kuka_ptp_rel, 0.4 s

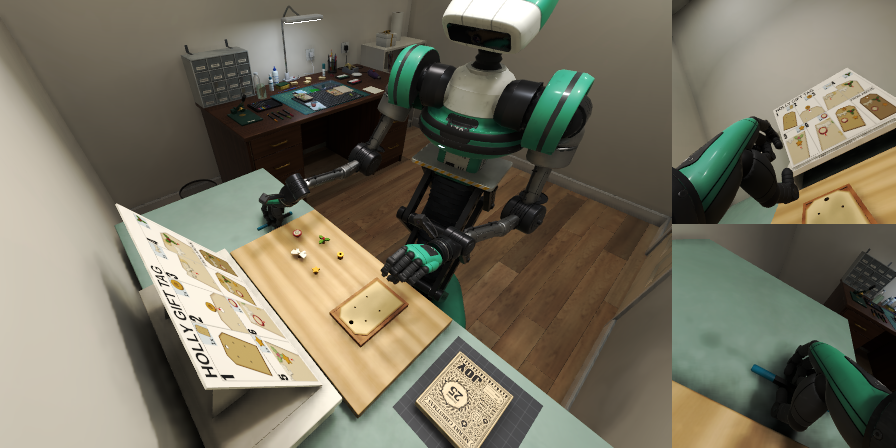R joints 22 12 -1 84 -26 -96 96, 511 -400 846, 21 -3 -98, -15 -99 0, 10, tips 17 29 106, 18 65 108, 6 43 74, -10 40 66, -21 39 60. L joints 2 6 -14 109 -1 -12 13, 567 84 1004, 80 -28 -53, -54 5 -84, 19, tips 17 -23 106, 17 -70 108, 6 -44 74, -10 -40 66, -21 -39 60. Torso joints 324. Base. Camera 953 272 1543, -56 -48 -67, -65 76 0

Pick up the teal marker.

R: GRIP(3.1)
R: SET_thumb({thumb_x 0.1, thumb_y 5.3, thumb_z -0.3})
R: SET_index({index_x 0.7, index_y -4.5, index_z -0.1})
L: GRIP(19.2)
